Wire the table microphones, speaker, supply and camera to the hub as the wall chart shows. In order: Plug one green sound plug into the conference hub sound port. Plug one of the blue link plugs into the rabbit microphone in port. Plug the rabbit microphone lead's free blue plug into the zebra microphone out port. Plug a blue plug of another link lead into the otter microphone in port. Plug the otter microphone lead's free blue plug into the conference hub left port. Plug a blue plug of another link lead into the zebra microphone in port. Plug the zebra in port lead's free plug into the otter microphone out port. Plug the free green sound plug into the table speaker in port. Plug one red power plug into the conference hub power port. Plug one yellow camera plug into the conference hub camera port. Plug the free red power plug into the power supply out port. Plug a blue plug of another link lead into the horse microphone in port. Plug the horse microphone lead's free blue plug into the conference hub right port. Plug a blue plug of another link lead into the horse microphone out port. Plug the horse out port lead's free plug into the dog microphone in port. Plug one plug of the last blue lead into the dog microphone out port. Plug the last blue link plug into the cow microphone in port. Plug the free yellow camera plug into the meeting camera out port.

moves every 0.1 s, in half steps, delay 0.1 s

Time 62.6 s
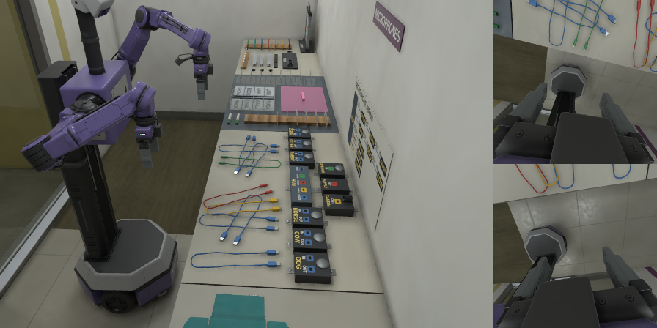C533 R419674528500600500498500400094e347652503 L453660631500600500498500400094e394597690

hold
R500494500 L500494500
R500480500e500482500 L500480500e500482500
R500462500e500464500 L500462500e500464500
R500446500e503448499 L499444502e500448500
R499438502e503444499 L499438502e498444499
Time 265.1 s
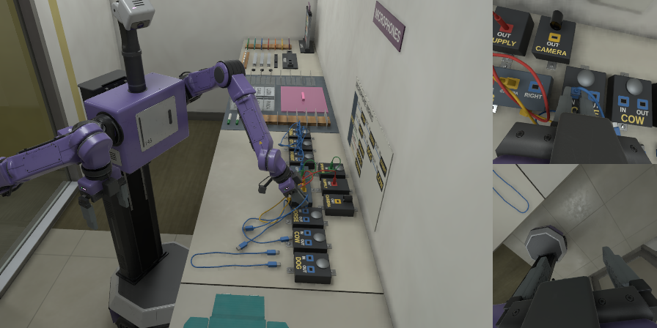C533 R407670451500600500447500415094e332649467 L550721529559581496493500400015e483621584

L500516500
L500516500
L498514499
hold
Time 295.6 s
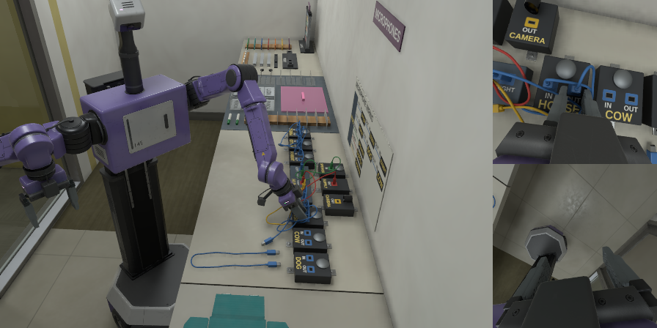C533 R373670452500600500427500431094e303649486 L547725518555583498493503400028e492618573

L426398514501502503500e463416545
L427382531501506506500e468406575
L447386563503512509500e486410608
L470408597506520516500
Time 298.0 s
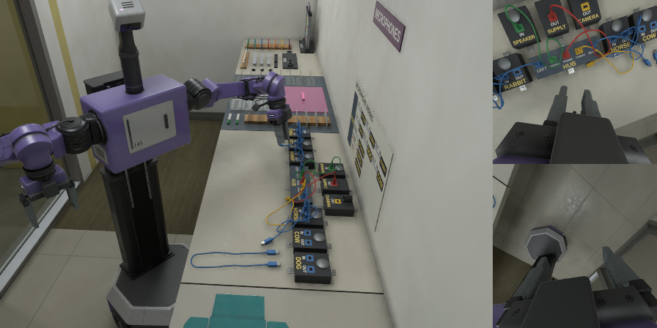C533 R373670452500600500427500431094e303649486 L533684585516596478441491420028e497672668

L500458653493536517500e430518552
L500462631495532516500e445496543
L500472598495524511500e458484535
L502482563497516508500e475476524
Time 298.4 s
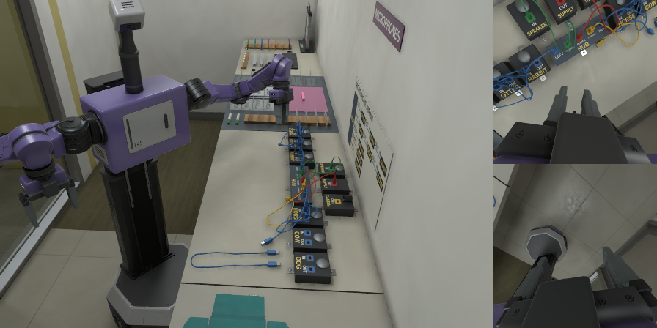C533 R372670452500600500427500431094e303649485 L533678609502596471428481434028e486675676

L501490532
hold
hold
hold
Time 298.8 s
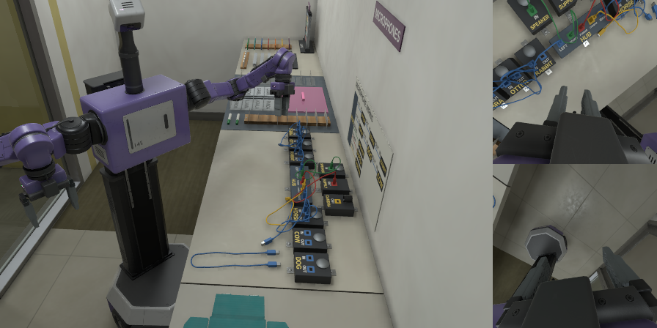C533 R372670452500600500427500431094e303649485 L533676615498595470425479438028e484673678

hold
hold
B500500505
B500500515
B500500529
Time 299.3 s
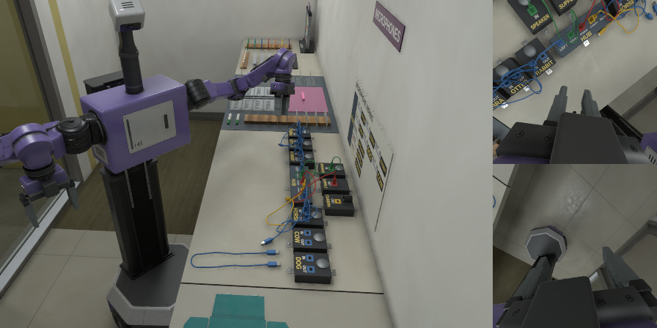C533 R373670452500600500428500431094e305649484 L533676616498596471425479437028e483673679

L501500503 B500500541
R503500502 L499500504 B500500551
L499500504 B500500559
R503500499 B500500566
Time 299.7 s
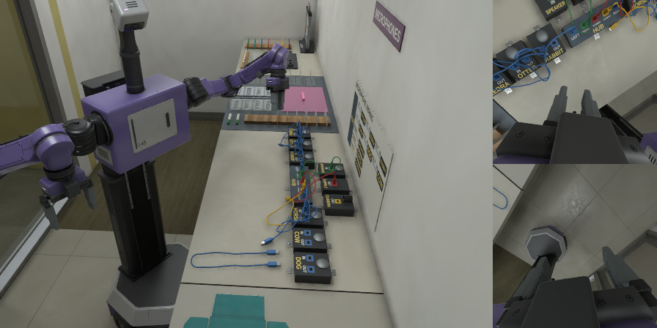C533 R391670451500600500437500422094e321649473 L528676634502596471434479428028e469673692

L499500502 B500500572
B500500577
B500500579
B500500579
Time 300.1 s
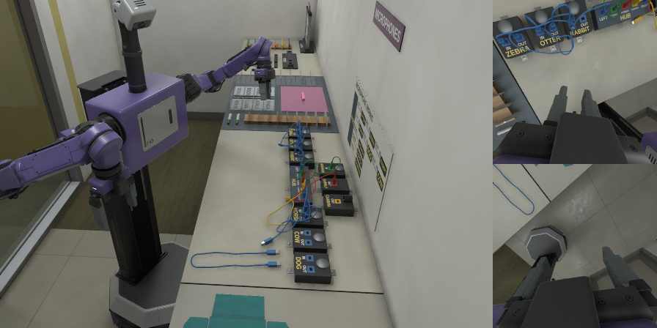C533 R421670454500600500456500410094e349649460 L515676663508596472451479415028e444673706

B500500578
R500500500 B500500575
B500500569
B500500561
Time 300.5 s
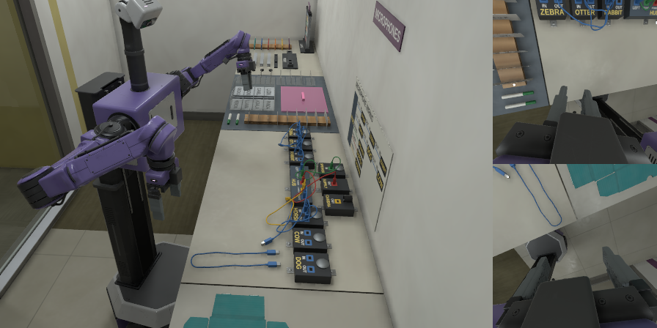C533 R451670464500600500477500403094e378649454 L495676689514595474471479407028e416673715

B500500553
R498500499 B500500543
L501500498 B500500532
R497500498 B500500520
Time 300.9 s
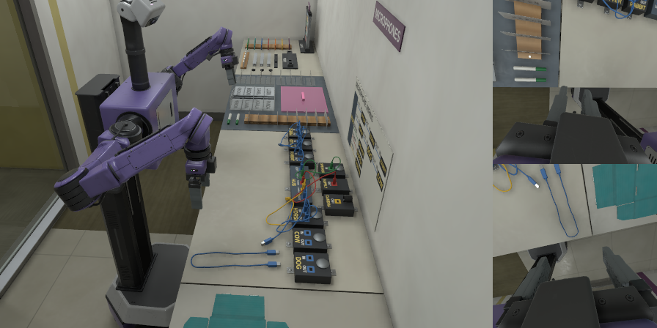C533 R468670474500600500492500400094e396649453 L479676704518595476486479403028e399673717

hold
L502498497
hold
hold
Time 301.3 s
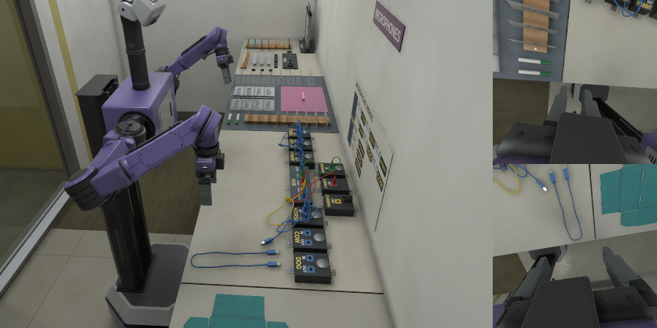C533 R471670476500600500494500400094e397649453 L476676705519595477488479403028e398673718

hold
hold
R509510504498496503460
R522522510496492507460
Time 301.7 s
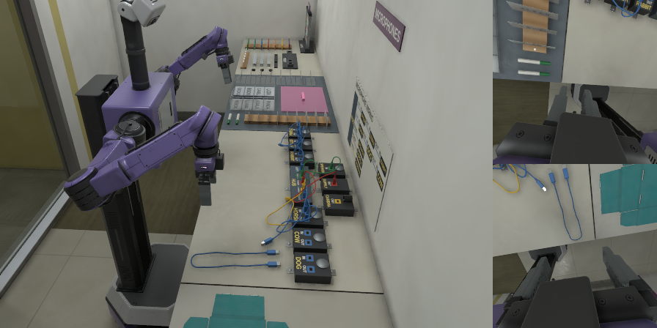C533 R471670476500600500494500400086e398649453 L476676705519596477488479403028e398672718

R547546523493482514464
R569566533490474522500
R589584544487466530500e638522512 Le500500500
R600594549487462534500e650512527 Le500500500
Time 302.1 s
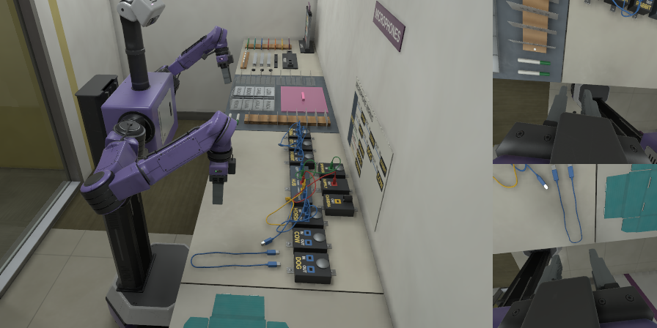C533 R480679481489599495507496400050e413653453 L476676705519596477488479403028e398672718

R605596552487460534500e653498540 Le500500500
R605598552488460537500e654492558
R605600552490460537500e653490574 Le500498500
R604606549492462538500e650494591
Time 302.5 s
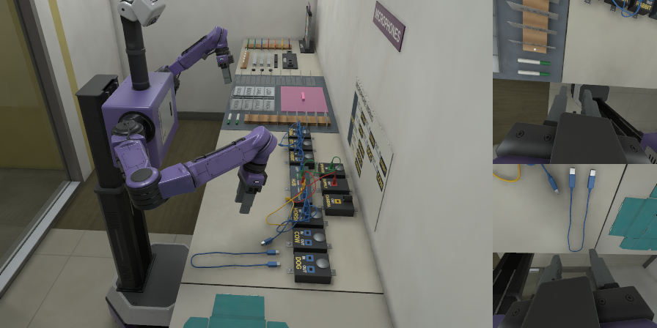C533 R498696489470594484531494405050e439652462 L476676705519596477488479403028e398672717

R597620545494466534500e637506602 Le497498501
R586628540495470530500e621522608
R562616529497478522500e587542590
R538590518498486513500
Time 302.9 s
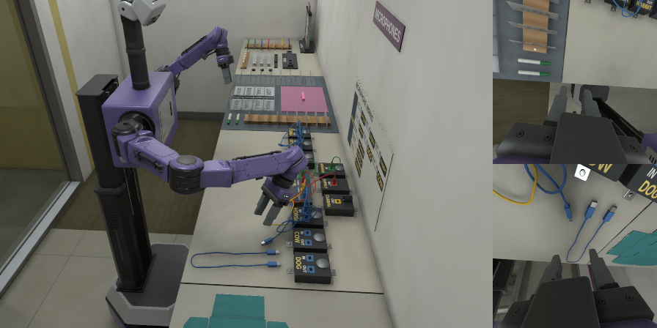C533 R512716496455586475548499412050e460654479 L476676705519596477488479403028e398672718

R519552508499492504500
R506526502
hold
hold
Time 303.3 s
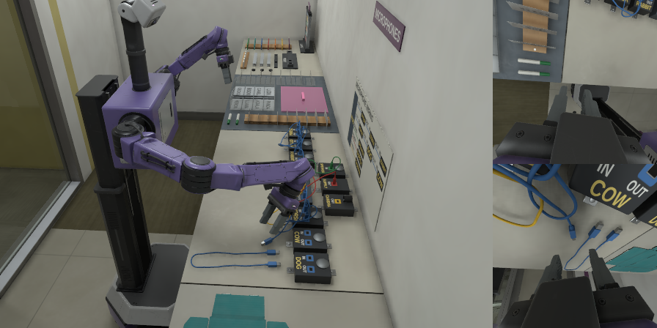C533 R515722497454585473551500414050e463659483 L476676705519596477488479403028e398672718

hold
R503504499498502506480
R503510499494502513500
R503520499487504523500e540498562
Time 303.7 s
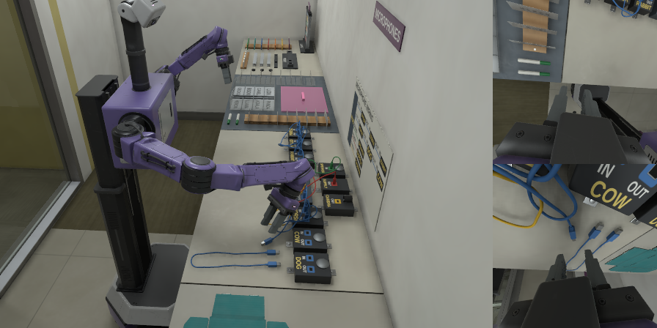C533 R515723497452583472550500414030e464659485 L476676705519596477488479403028e398672718

R503526499482506531500e551502591
R503524499483506530500e548508594
R504520501486506522500e538514585
R503530499492502512500e523522560
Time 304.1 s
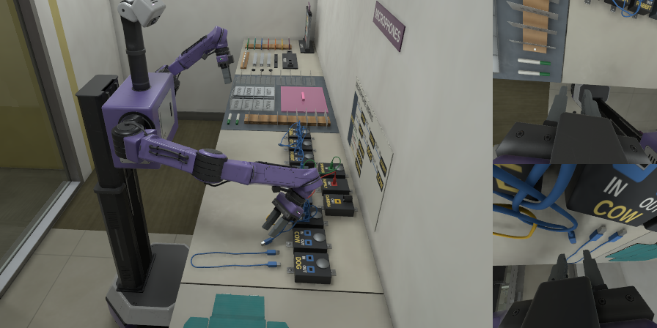C533 R515727497438571467547501412030e472660499 L477676705519596477488479403028e398672718

R500544500e513532542
R500546500499500502500e504536527
R500538500e502528518
Re502518508
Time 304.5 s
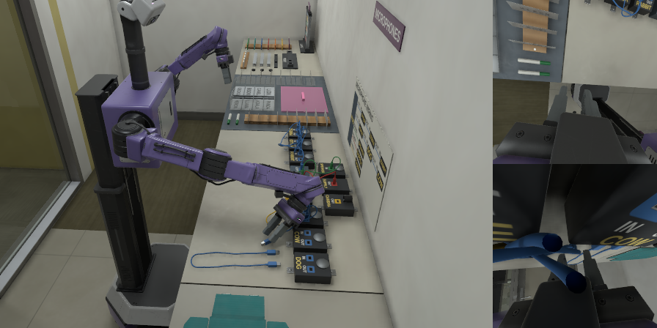C533 R515734497436569466547500412030e473665505 L476676705519596477488479403028e398672718

hold
R500502500
hold
hold
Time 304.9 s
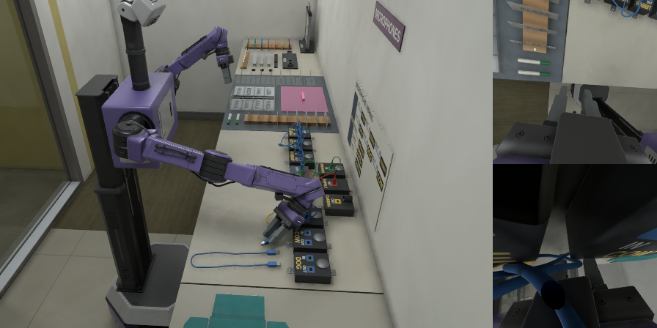C533 R515735497436569466547500412030e473666505 L476676705519596477488479403028e398672718

R500500500500500500470
hold
hold
hold
hold
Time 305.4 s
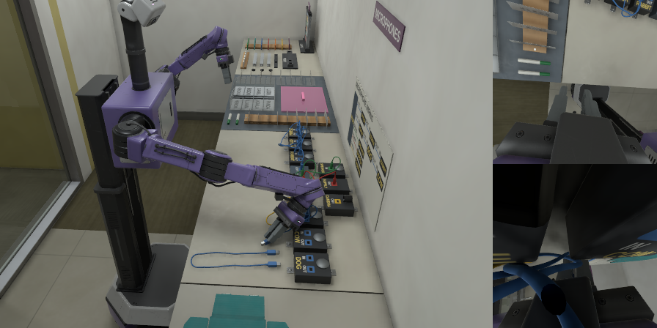C533 R515735497436569466547500412011e473666505 L476676705519596477488479403028e398672718

hold
R497488498
R492478495
R472472484
R451474473
R435468464
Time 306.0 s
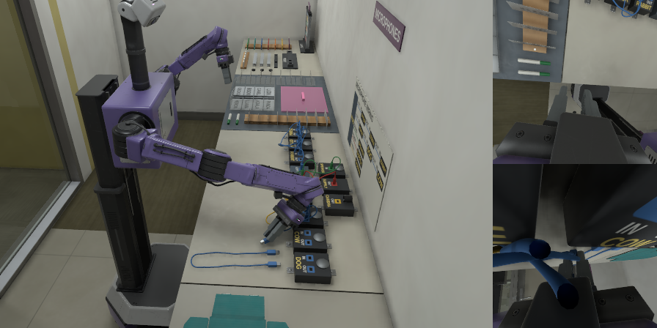C533 R513732496436569466547500412011e471660498 L476676705519596477488479403028e398672718

R432456465498502499500
R452434471493506496500
R480420480484514487500e470432459
R508426484473526475500e482442481
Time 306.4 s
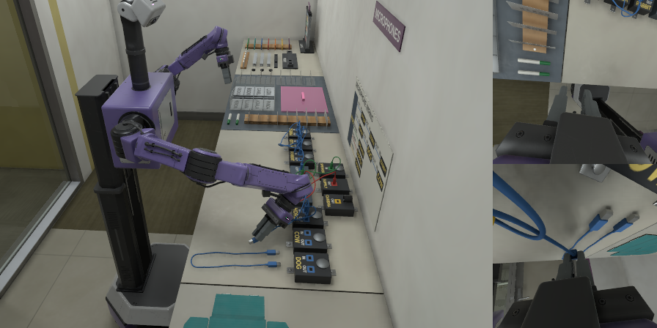C533 R504724490437570466546497411011e465650485 L476676705519596477488479403028e398672718

R528444483462536463500e490454493
R538468479453544455500e496466502
R543484478450550448500e499476504
R546494477451554444500e501480506
